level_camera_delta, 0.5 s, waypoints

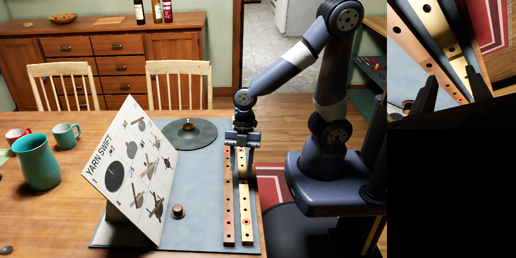R 116 636 747, -9 92 -39, 97 0 -23, 44. Base. Camera 721, -3 54 84, 100 6 0

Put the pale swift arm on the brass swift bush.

R507501486500485500500 B500500500
